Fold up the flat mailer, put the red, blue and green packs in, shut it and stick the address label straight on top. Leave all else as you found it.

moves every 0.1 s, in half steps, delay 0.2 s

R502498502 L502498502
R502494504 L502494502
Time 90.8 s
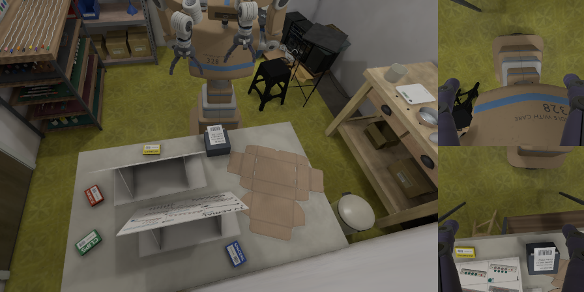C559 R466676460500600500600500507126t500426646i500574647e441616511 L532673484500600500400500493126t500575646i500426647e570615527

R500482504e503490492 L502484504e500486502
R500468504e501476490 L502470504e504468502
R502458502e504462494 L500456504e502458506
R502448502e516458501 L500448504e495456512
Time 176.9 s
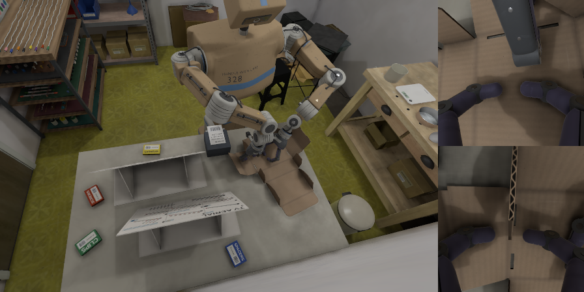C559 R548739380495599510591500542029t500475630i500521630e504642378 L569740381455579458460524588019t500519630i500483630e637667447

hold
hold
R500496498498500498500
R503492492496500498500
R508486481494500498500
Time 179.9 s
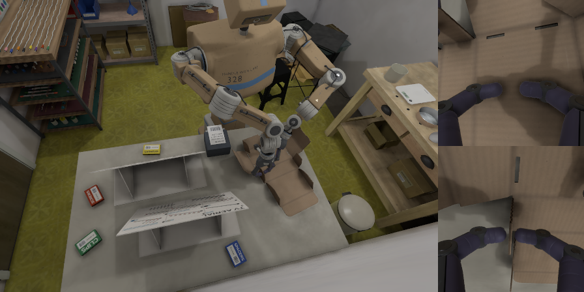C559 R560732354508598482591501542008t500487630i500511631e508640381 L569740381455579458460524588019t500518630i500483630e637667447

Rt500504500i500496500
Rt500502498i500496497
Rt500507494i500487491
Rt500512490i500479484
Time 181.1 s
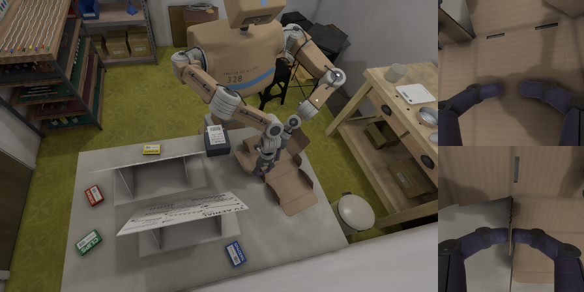C559 R560732354508598482591500542000t500492629i500506630e508640381 L569740381455579458460524588019t500518630i500483630e637667447

R477498540473500488500e481488490
R476504544477500490500e492500495 Lt500506505
R476512546483500493500e504508500
R476520544490500497500
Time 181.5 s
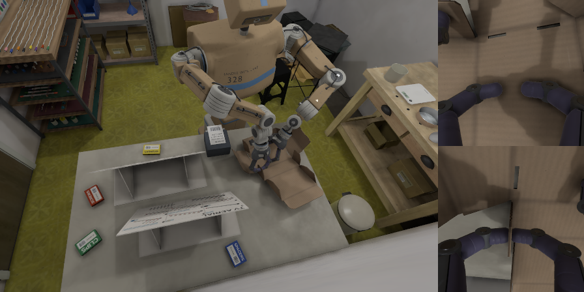C559 R558731359517592464591500542000t500492629i500506630e503635378 L569740381455579458460524588020t500519629i500483630e637667447

R479526538
R481532533506498504500 Lt500505504
R484534527511500507500
R486532521513500507500
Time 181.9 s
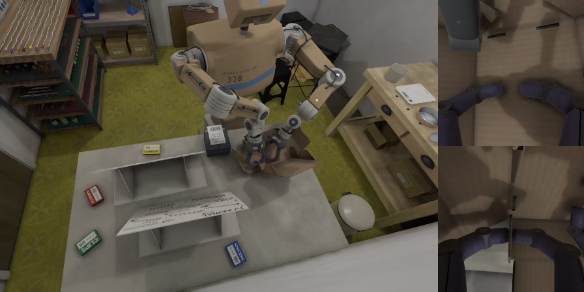C559 R554734368519589459591500542000t500492629i500506630e504637378 L569740381455579458460524588019t500519630i500483630e637667447

R491526515513500507500
R493516508
Li500499500
R494510506 Li500498500
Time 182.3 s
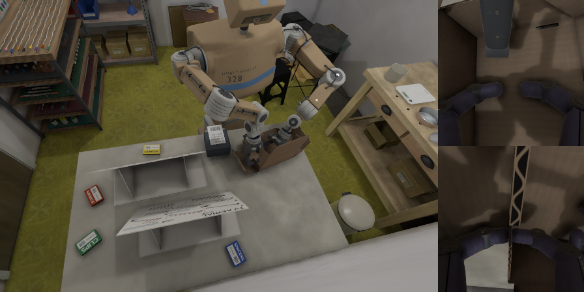C559 R553738370516593466591500542000t500492629i500506630e503640378 L569740381456579458460525588017t500518630i500484630e637667447

Li500497501
L502516502
L504504504i500496501
L507486509
L511452511492502495500i500495500
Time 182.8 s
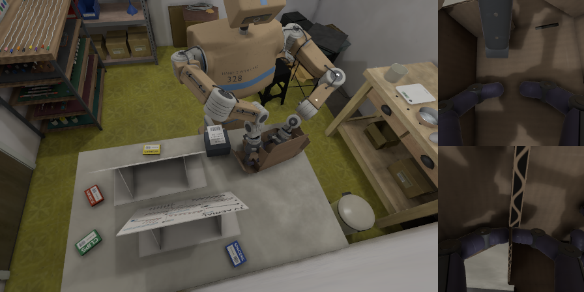C559 R553738370515593466591500542000t500492629i500507630e503640378 L569740381456579458460525588017t500518630i500484630e637667447

L513418509486502495500t500502501
L510404501481502492500t500497498i500498500e523446510
R496504504502500500500 L507398490477500490500t500496497i500501500e518440505
L507398483473500488500t500496497i500502500e512444505
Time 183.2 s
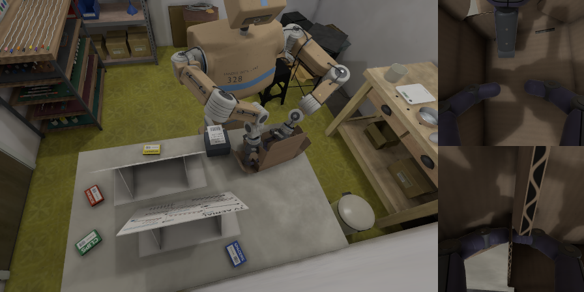C559 R553739371515593466591500542000t500492629i500506630e503640378 L571729383458577453461532586027t500523633i500480631e642659450

L508402479473500488500i500502500
Rt500513492i500477482 L510422473477500490500
L513444465483500491500i500501500
L517470457490500495500
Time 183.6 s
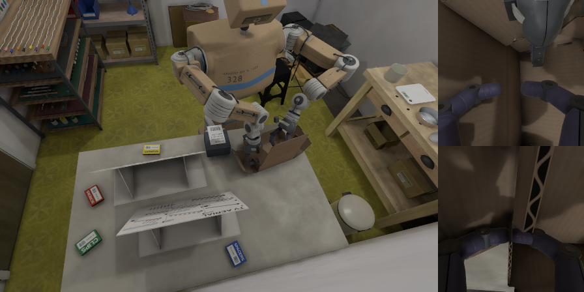C559 R553739371516593467591500542000t500492629i500506630e503640378 L573710379464571440464549579021t500519630i500481631e644650451

L520494451
L522508448
L522514448e489510487
L522520452i500498501e487510487
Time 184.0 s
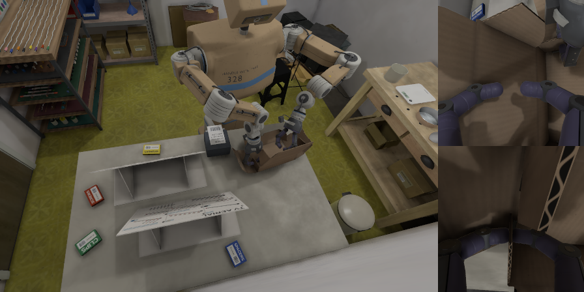C559 R553739371516593467591500542000t500492629i500506630e503639378 L577703370466567434467557575018t500518630i500484630e643648450

L522524454
L517524463i500497501
L512522473
L505512484i500497501
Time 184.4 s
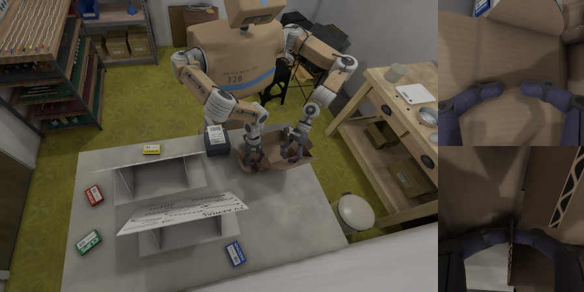C559 R553738370515593467591500542000t500492629i500506630e503639378 L582707358466567434467557575018t500518630i500484630e640650447

L503504492
L500500502
L497498510502500500500i500497502
L494496532506500502500
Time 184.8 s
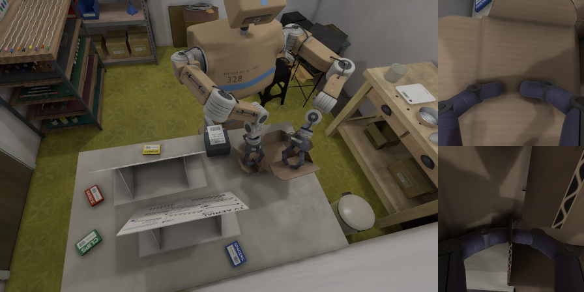C559 R553738371515593467591500542000t500492629i500506630e503639378 L584710354466567434466557575019t500518630i500483630e638652446

L492496554512500505500
L488496577517500507500e524488522
L485494593521500510500e530480528
L484492603523500510500
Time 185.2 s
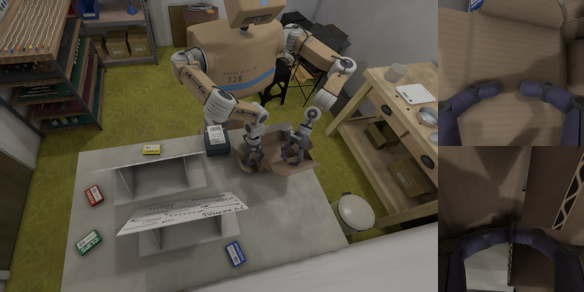C559 R553738371516593467591500542000t500492629i500506630e503639378 L584710360465569437465553577021t500518630i500480632e641652448

L484492603523502510500i500501499
L488494601525502510500i500502499
L499500596525502510500
L522508582525500510500
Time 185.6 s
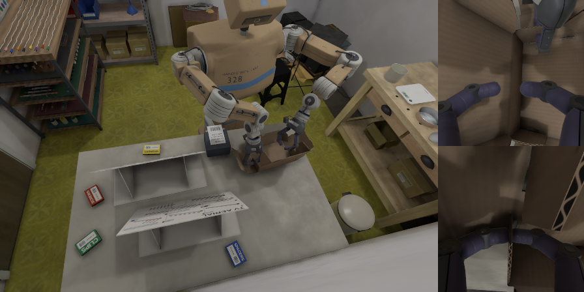C559 R553739371515593467591500542000t500492629i500506630e503640378 L581709381460575448462538584022t500518630i500480632e648649455

L547520568525500512500e534504551
L565528547527502512500e528502546
L572530530527502512500
L557524514523500510500
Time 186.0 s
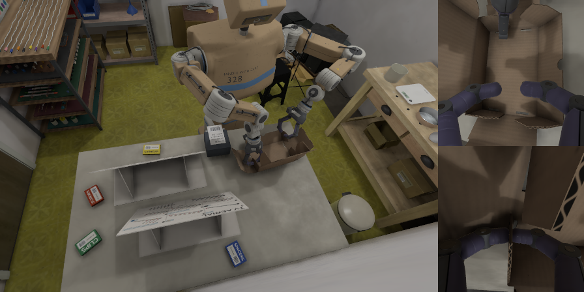C559 R553739371515593467591500542000t500492629i500506630e503640378 L586712399454580461459520589020t500519630i500482631e655648465

Ri500476481 L536514505517500507500
L516506501
hold
hold
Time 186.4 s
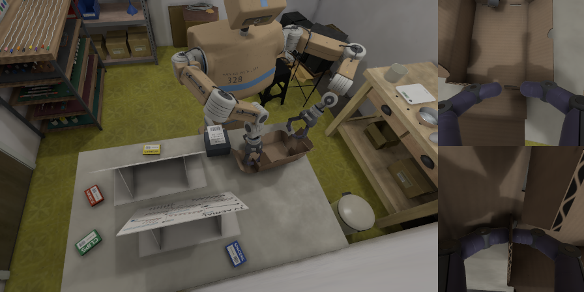C559 R553739371515593467591500542000t500492629i500506630e503640378 L599718404447581476459500591020t500519630i500482631e657650470

hold
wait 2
L496500500
hold
L496498500
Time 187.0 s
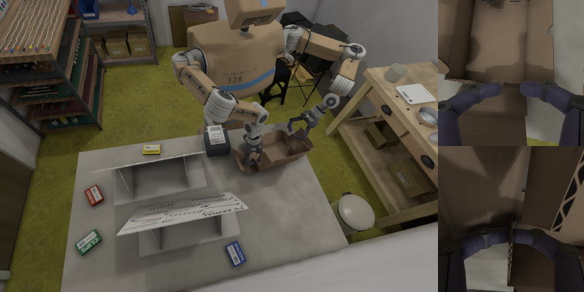C559 R553739371515593467591500542000t500492629i500506630e503640378 L599718404447582476459500591020t500519630i500482631e657650470

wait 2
Lt500501501
Lt500511507i500490507
Lt500538512i500462513
Lt500566504i500433506
Lt500568491i500429492
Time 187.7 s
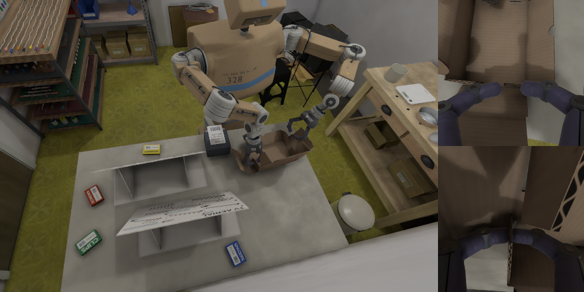C559 R553739371515593467591500542000t500492629i500506630e503640378 L599718403447582476459500591024t500521632i500481632e657650470

Lt500546485
Li500474486
Lt500507494
hold
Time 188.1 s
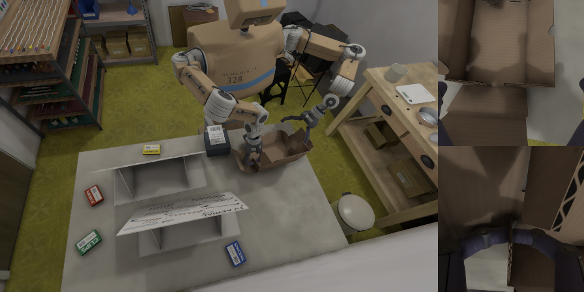C559 R553739371515593467591500542000t500492629i500506630e503640378 L599718403447582476459500591126t500597630i500404633e657650470

L498500500
L500514496498502498500
L501532488494506498500
L506554478490510497500
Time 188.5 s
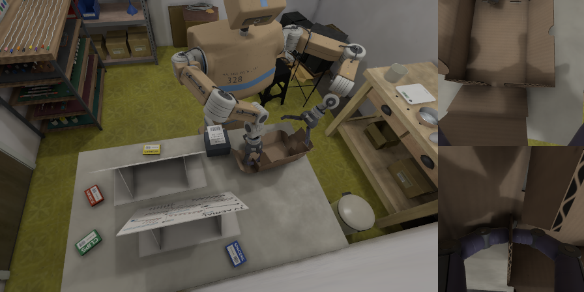C559 R553739371515593467591500542000t500492629i500506630e503640378 L599719403447582476460501591126t500600627i500398629e657651469

L506570472488512499500
L500568476488510503500
L491556481488506505500
L483534489491504509500
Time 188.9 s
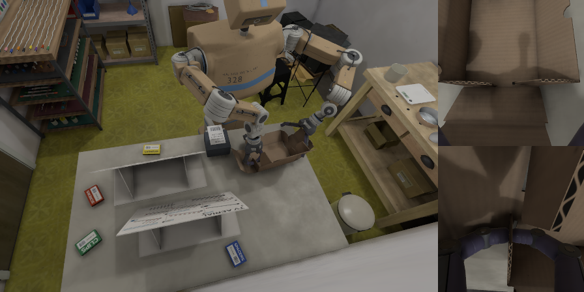C559 R553739371515593467591500542000t500492629i500506630e503640378 L600732398446580475467507594126t500600627i500398629e655659466

L477518492493502511500
L478506494495500510500
L484500497497500508500
L490496499
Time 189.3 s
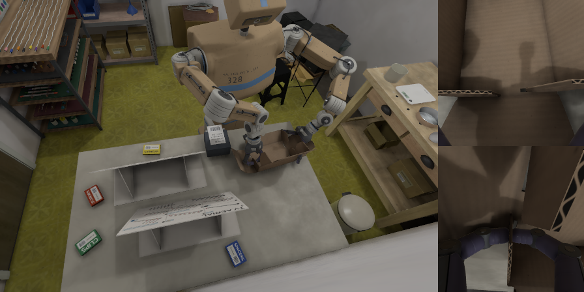C559 R553739371515593467591500542000t500492629i500506630e503640378 L597739395440575472469510595126t500600627i500398629e653664465

Lt500502499
L494496500
Rt500513493i500476480 Lt500502499
Lt500496504
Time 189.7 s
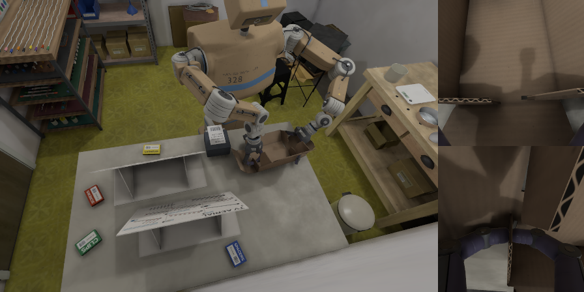C559 R553739371515593467591500542000t500492629i500506630e503640378 L596739395437573471469510594126t500602626i500397628e653666465

Lt500495504
L496494500
L498492498500500502500t500495504
L498492496502500504500t500495504
L500490496502500504500t500495504
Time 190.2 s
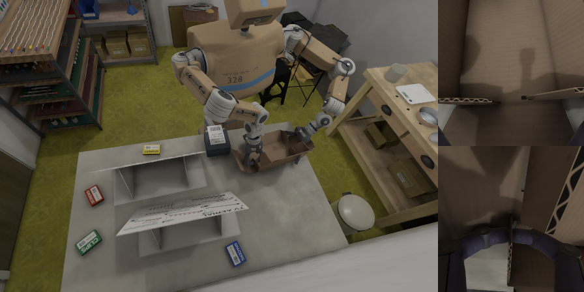C559 R553739371515593467591500542000t500492629i500506630e503640378 L596738395437572471469510595126t500599629i500397628e653665465

L500488496502500504500t500495504
L502488496502500504500t500495504
L502488496502500504500t500496504
L502488496504500506500t500496504
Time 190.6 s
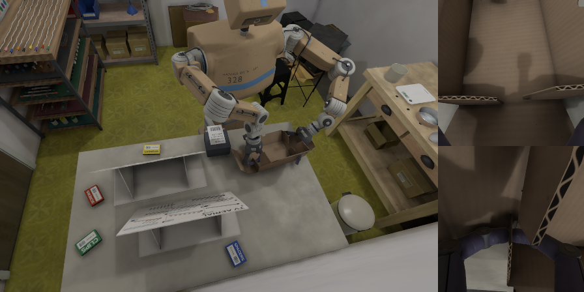C559 R553739371515593467591500542000t500492629i500506630e503640378 L596737394434570473469508595126t500595632i500397628e653665465

L502488496504498506500t500495504e495492488
L500488496502498504500t500493505
L500490496502500502500t500496502i500504503
L500494498502500502500t500494503i500507506
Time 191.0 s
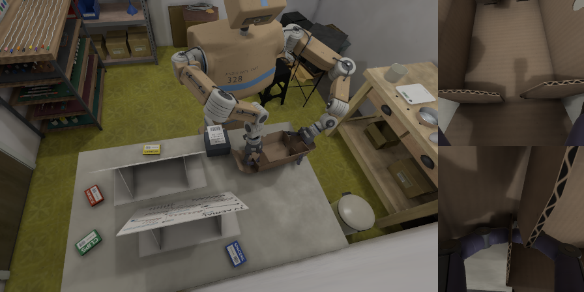C559 R553739371515593467591500542000t500492629i500506630e503640378 L597735393431568474469505595126t500592635i500397628e652664464

hold
L498498500t500496503i500505504
L498502500i500503502
Lt500497502i500502501
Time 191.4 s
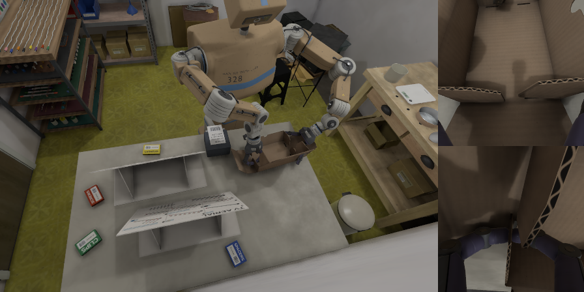C559 R553739371516593467591500542000t500492629i500506630e503640378 L598734393430567474469504595126t500588637i500403633e652664464

L496502500
hold
hold
hold
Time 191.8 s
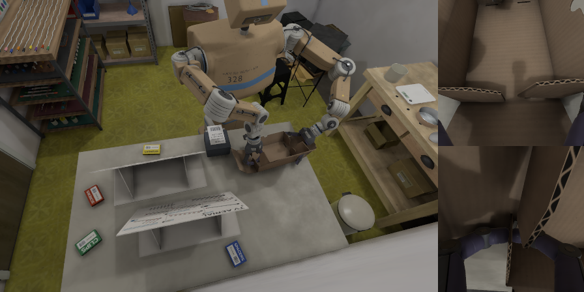C559 R553739371516593467591500542000t500492629i500506630e503640378 L598735393430567474469504595126t500588637i500406635e652664463

hold
hold
hold
hold
hold
hold
hold
hold
hold
hold
hold
hold
hold
hold
hold
Ri500476479
hold
hold
hold
hold
hold
hold
hold
hold
hold
hold
hold
hold
hold
hold
hold
hold
hold
hold
hold
hold
hold
Rt500512494i500476478
hold
hold
Lt500496502i500502501
hold
hold
Lt500497502
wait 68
L496498500
L496498498
L494498496500500500500
L494498496
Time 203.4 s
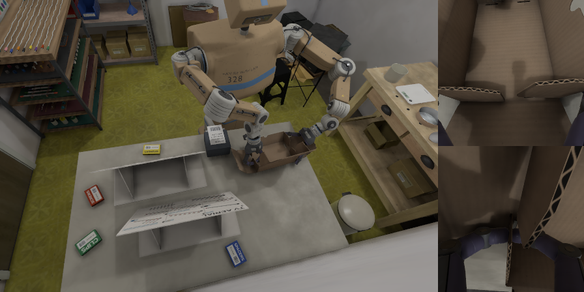C559 R553739371515593467591500541000t500492629i500506630e503640378 L598735393430567475469504595126t500587638i500408636e652664463

L496498496502500500500
L496498496
L496496494500500498500
L496496494
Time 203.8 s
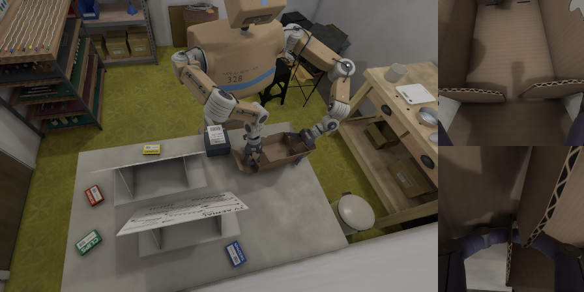C559 R553739371515593467591500541000t500492629i500506630e503640378 L598736392429567476470503595126t500587638i500408636e651664462

L494496496500500500500
L494496496500500500500
hold
hold
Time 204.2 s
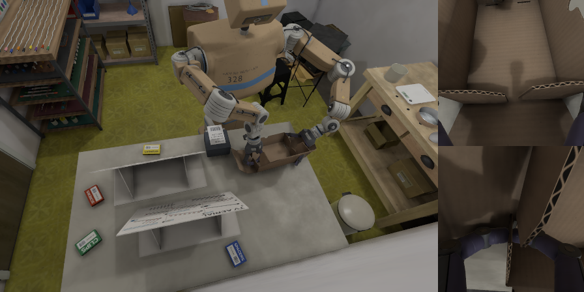C559 R553739371515593467591500541000t500492629i500506630e503640378 L598735392429567477472503596126t500587637i500408636e650664461

hold
hold
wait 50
Lt500506498i500505505
Li500517511
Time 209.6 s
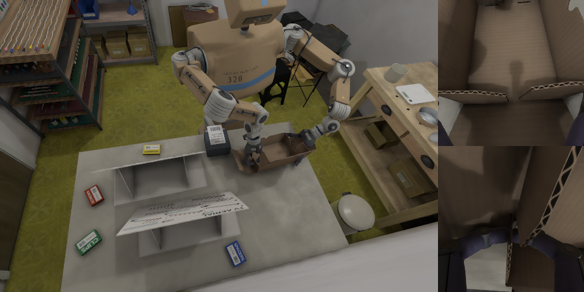C559 R553739370515593467591500541000t500492629i500506630e503640378 L598735391429567477472503596126t500587637i500408636e650664460

Lt500497503i500520511
Lt500483510i500516507
Lt500483511i500517506
Lt500485509i500519506
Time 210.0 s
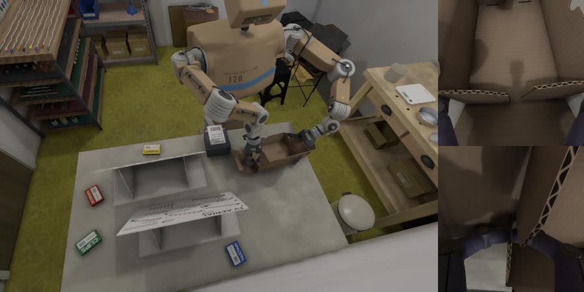C559 R552739370515593467591500541000t500492629i500506630e503640378 L598735391429567476471504596126t500590637i500421644e650664461

Li500521506
Li500519504
Li500515504
Li500510503
